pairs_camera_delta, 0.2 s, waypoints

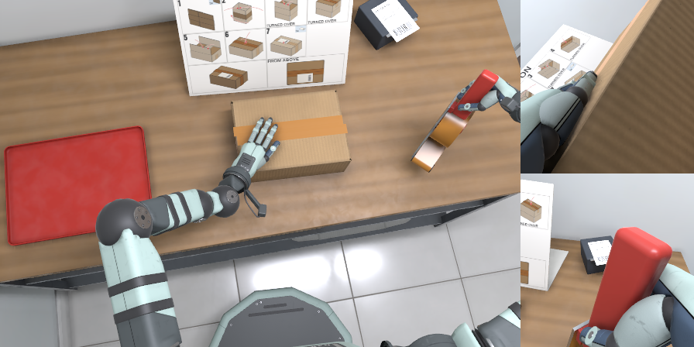R 429 -157 1036, -65 21 73, 15 -90 40, 14, tips 13 21 104, 15 46 104, 3 50 105, -10 43 101. L -1 -48 1219, 17 -15 97, -39 90 21, 24, tips 43 -88 62, 22 -121 82, 4 -129 85, -15 -122 82. Base. Camera 1222, 1 -26 -97

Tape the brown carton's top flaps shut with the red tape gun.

R: position x=+6 y=-9 z=+5 rotation rx=-3.4 ry=-1.3 rz=+11.9 grip=-13 thumb thumb_x=+0 thumb_y=+26 thumb_z=-10 index index_x=+2 index_y=-16 index_z=-7 middle middle_x=+1 middle_y=-13 middle_z=-7 ring ring_x=+0 ring_y=-2 ring_z=-1 | L: position x=-2 y=+5 z=+10 rotation rx=-2.2 ry=-1.1 rz=+0.6 grip=-15 thumb thumb_x=-1 thumb_y=+0 thumb_z=+0 index index_x=-1 index_y=+7 index_z=+6 middle middle_x=+0 middle_y=+6 middle_z=+6 ring ring_x=+1 ring_y=+3 ring_z=+4 | base forward=+0 left=+0 turn_left=+0.0
